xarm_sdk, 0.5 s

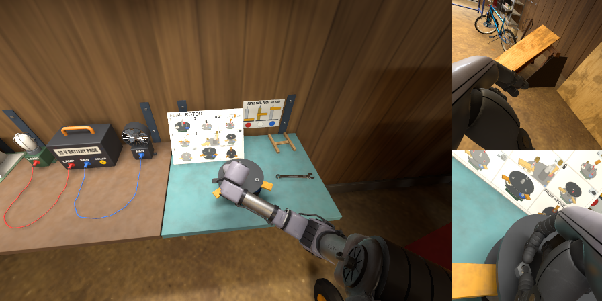R 467 -518 125, 0 1 -100, 63 -78 -1, 5, tips 15 31 107, 22 58 109, 5 44 68, -12 41 60, -27 39 55. L 538 459 521, 71 41 -57, 50 -87 0, 96, tips 15 12 123, 26 -105 124, 5 -106 125, -16 -106 122, -40 -102 103. Base. Head -58 45. Camera 203 -69 853, 37 -60 -71, -85 -53 0
right.set_servo_cartesian([467.1, -517.7, 125.3, -179.6, -0.5, 39.1])
right.set_gripper_position(41)
right.move_thumb(14.9, 31.3, 107.3)
right.move_index(21.9, 58.1, 108.8)
right.move_middle(5.0, 43.9, 67.5)
right.move_ring(-11.5, 41.2, 60.3)
right.move_little(-27.4, 38.9, 54.8)
left.set_servo_cartesian([537.6, 459.4, 521.4, -180.0, -55.1, 30.0])
left.set_gripper_position(850)
left.move_thumb(15.0, 12.0, 123.1)
left.move_index(25.9, -105.4, 124.4)
left.move_middle(5.0, -106.2, 125.3)
left.move_ring(-16.1, -106.3, 121.7)
left.move_little(-39.7, -102.0, 103.2)
base.move(0.0, 0.0, 0.0)
head.move(-58.2, 44.9)

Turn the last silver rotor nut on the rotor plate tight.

right.set_servo_cartesian([465.1, -514.6, 124.0, -179.8, 0.4, -16.3])
right.set_gripper_position(27)
right.move_thumb(14.9, 31.6, 107.3)
right.move_index(21.8, 57.7, 108.8)
right.move_middle(5.0, 44.3, 67.0)
right.move_ring(-11.5, 41.6, 58.9)
right.move_little(-27.5, 39.2, 54.0)
left.set_servo_cartesian([538.0, 459.5, 521.6, -180.0, -55.1, 30.0])
left.move_thumb(15.0, 11.9, 123.1)
base.move(0.1, 0.0, 0.0)
